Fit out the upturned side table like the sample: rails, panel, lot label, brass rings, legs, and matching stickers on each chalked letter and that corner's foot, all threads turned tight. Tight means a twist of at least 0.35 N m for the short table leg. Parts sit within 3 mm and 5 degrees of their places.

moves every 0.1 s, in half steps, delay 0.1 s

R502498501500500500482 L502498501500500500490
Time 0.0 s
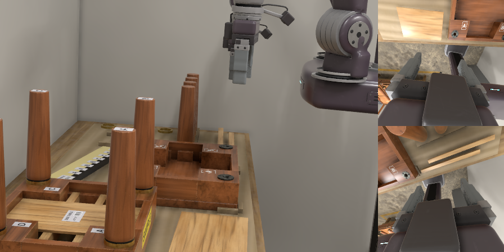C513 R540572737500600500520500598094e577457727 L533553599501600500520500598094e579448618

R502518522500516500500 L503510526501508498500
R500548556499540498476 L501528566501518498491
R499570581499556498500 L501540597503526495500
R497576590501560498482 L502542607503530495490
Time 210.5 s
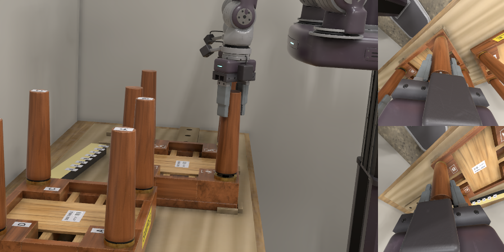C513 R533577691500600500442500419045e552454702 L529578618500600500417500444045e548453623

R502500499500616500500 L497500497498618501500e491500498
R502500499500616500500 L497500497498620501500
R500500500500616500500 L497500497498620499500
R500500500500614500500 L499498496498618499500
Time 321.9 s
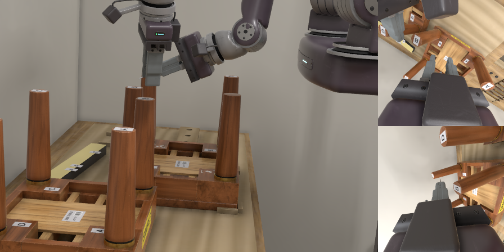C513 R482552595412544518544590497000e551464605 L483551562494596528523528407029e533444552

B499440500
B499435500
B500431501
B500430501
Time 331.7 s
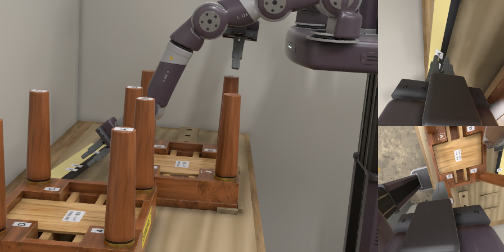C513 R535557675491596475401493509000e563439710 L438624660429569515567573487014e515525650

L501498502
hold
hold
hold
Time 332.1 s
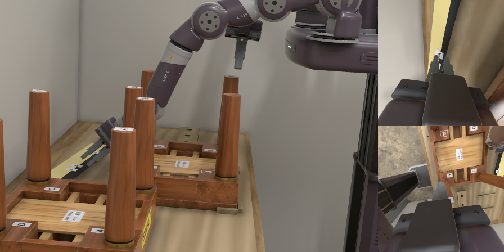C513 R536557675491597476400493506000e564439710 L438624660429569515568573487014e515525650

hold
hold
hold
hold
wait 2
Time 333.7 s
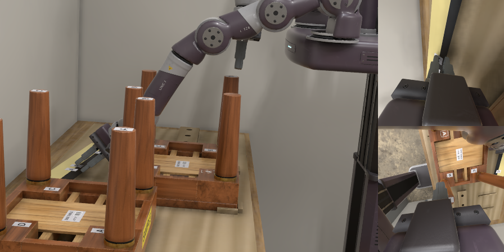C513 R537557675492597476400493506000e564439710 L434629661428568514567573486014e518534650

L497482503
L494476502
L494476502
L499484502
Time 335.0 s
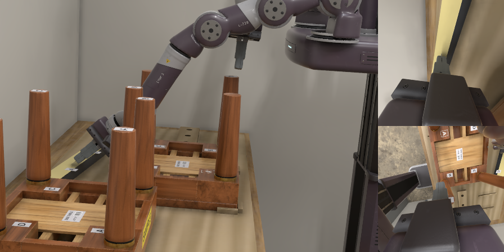C513 R537557675492597476400493506000e564439710 L432624661428568514567573487000e516530651

L502480501
L504470501
L518442504498494501500
L535414505496488501500
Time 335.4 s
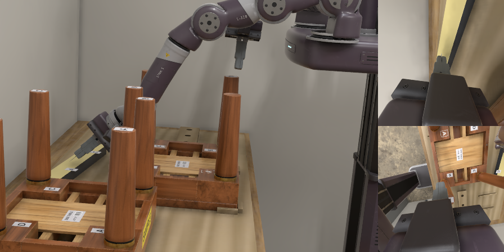C513 R536557675492597476400493506000e564439710 L432620661428568514567573487000e515525651

L549402504495488503500
L554404502495492503500
R504498501 L560408499495496503500
L564414493497498503500
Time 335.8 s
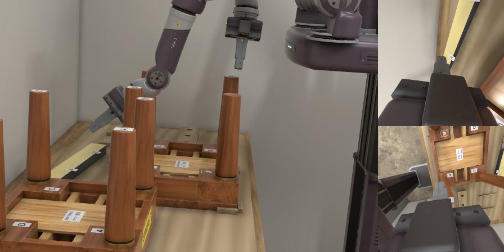C513 R537557675492597476400493506000e564439710 L442600662426567507566574489000e513501654

L569420488497500505500
L573424480
L576428474500502506500e517424479
L578432467500504508500
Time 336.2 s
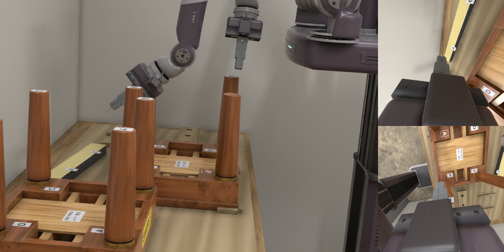C513 R537557675492597476400493506000e564439710 L456584658424564506564576488000e518482654

L579440462502504508500
L580446458502504508500
L583452453502504508500
L584456449503504510500
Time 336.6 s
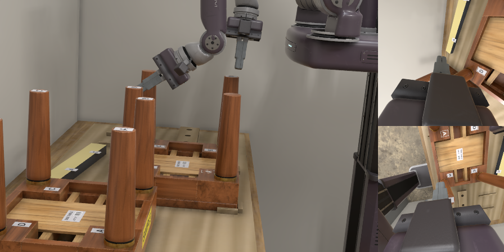C513 R537557675492597476400493506000e563439709 L472572650420560509559580487000e522469646

L586462448505502509500
R500496494499500502500 L585466446505502509500
R489484457490506509500 L585470446505500509500
R478470419481512515500e508500490 L589474447505500511500e547506398
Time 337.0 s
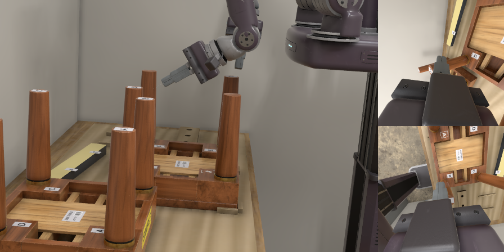C513 R536557673490596475401492506000e563439709 L490564638417555511554584488000e528465631

R473466399481512522500e510500485 L591478447505500511500e569510393
R473466391484512525500 L594480448505500509500
R475474389490508525500 L595484452505498509500
R477482390494504522500 L594488456503496510500e617518394
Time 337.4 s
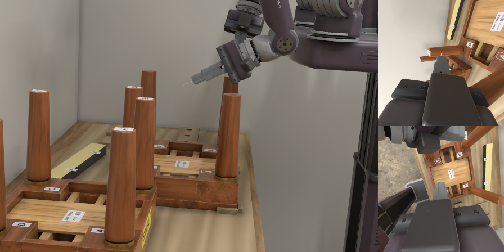C513 R531551652474590466404479516000e567440703 L508560627414549513548587491000e541466610

R483496403498502515500 L588492464502494508500
R488504414500498506500 L580496473502494506500
R490512424502496501500 L567500480503494505500
R492512430503494495500 L548502487503494503500
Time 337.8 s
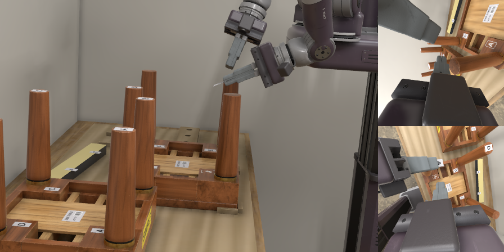C513 R527551633467588465406471517000e569446693 L526559619411545510544590494000e565470590

R495514435504494491500 L533506491501494502500
R494516439507496488500 L524508496501494502500
R497516449511494480500 L512506499
R502514460513492472500 L498506501
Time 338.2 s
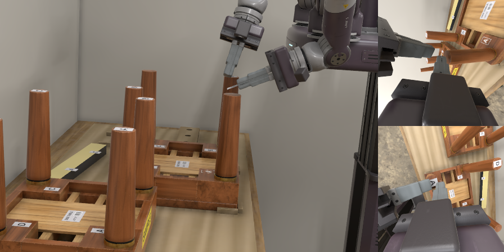C513 R526555619474592469403477512000e566456685 L533560617410543506543590497000e579474584

R504508476512492474500 L492506502
R502506491509494481500 L493504504
R502506499 L497502503
R502506501 L499500502
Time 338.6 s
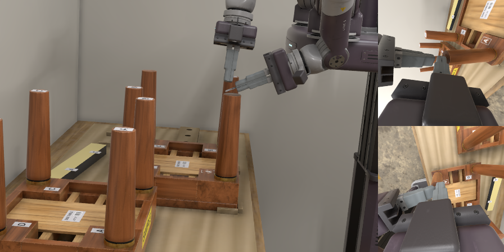C513 R526557614491597477401492506000e562465680 L531562617410543506543590497000e578476584

R505506503
R503504503
R501502502
R501502502
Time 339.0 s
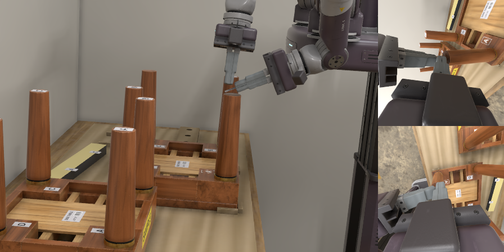C513 R527558614491597477401492506000e561467680 L531562617410543506543590497000e577476584

hold
hold
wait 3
R499498504 L499500504
R499498504499500498500
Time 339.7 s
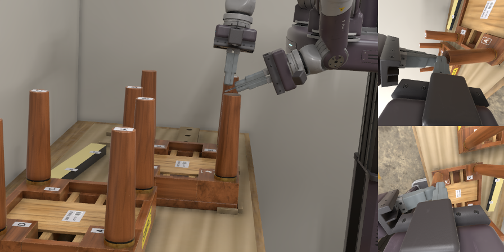C513 R527559614491597477401492506000e561467679 L531562617410543506543590497000e577476584

hold
R501498502500500500500
hold
hold
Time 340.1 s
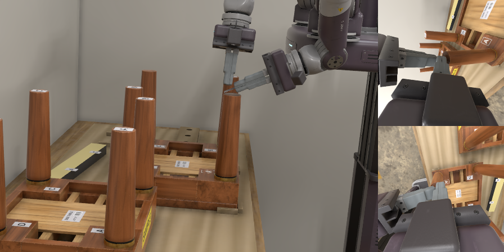C513 R526559615492597476400493506000e561467680 L531562617410543506543590497000e577476584

hold
R501498504
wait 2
R501506504 L504502501
R499516504 L506504500
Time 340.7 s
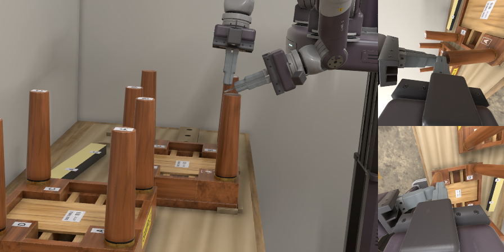C513 R526558615491597477400493506000e561467680 L531562617410543506543590497000e577476584

R499518502498500501500 L505504503
R501514502 L503504503
R501510504 L501502502
R501510504 L501500502500498500510
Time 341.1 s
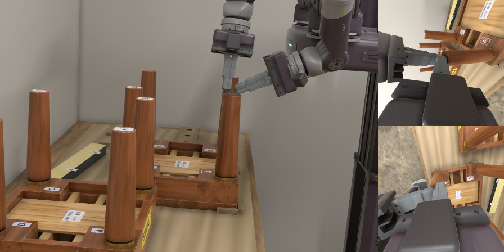C513 R526562615491597476400493506000e560469679 L532563617410543506543590497000e578478583

R501508504 L501500502499498498507
L501500502499500498500
hold
hold
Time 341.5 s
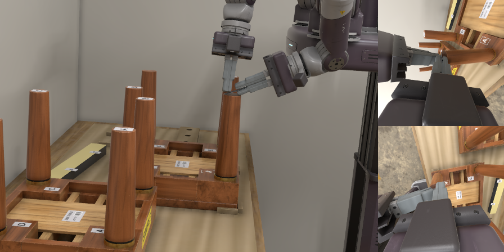C513 R526563615491597475400493506000e560469679 L532563617410543506543590497004e578478584

hold
R501506502 L501500502
L504498501
L511498501
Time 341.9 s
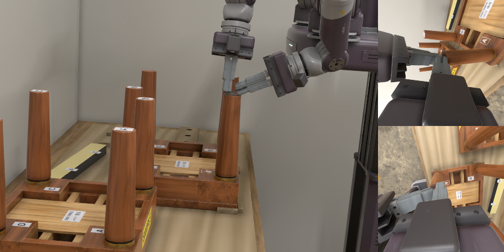C513 R526563615491597476400493506000e560469679 L532563617410543506543590497003e578478584

L515498500
R501508502 L519496501
R501508502 L519492501
R501506502 L519492501
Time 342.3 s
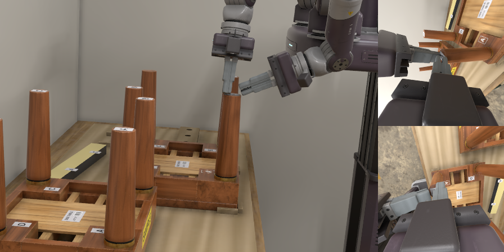C513 R526564615491597476400493506000e560470679 L535563617410543506543590497004e583478583

L511494501
hold
R501500502
R499492502
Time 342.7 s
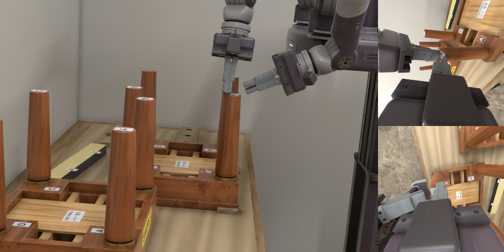C513 R526563615491597476400492506000e560470679 L537562617410543506543590497004e587476583

R501480502
R496470509500500500500 L500494506500500500505
R479472539502498499500 L483476521506494498500
R459480571505498497500 L463460539509492495503e402456551
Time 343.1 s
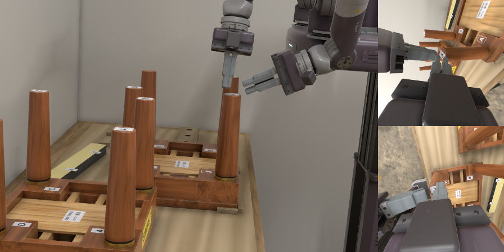C513 R525560616491597476400493506000e560468680 L536561617410543505543590498008e587476583

R445488589505500497500 L434468557509504494500e359444585
R440494595505500497500 L414488566507518494503e347454603
R440498593506500498500 L403508565507526494500
R443500590506500498500 L406522560506528492500
